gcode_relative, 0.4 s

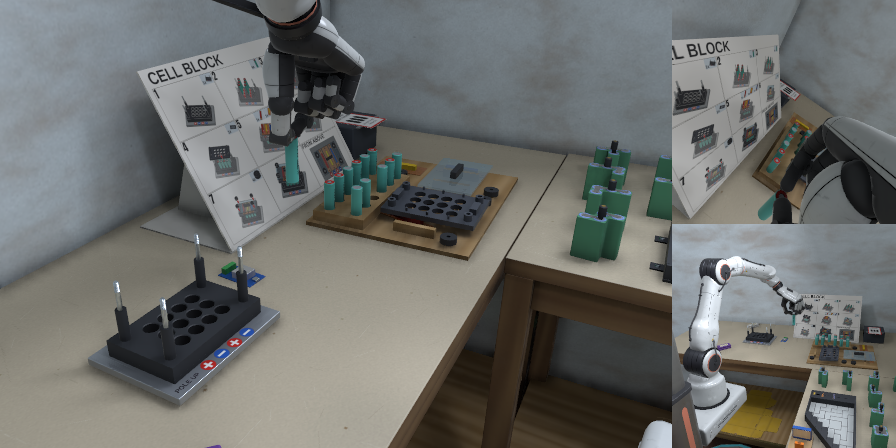R 691 -159 190, 12 1 -99, 23 -97 1, 2, tips 25 51 154, 25 83 157, 9 64 89, -14 61 80, -31 60 72. Base. Camera 173 497 469, 51 -74 -44, -83 -56 0

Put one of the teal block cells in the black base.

G91 G1 X2.6 Y96.0 Z8.7 A0.0 B-0.1 C2.4 S0.0
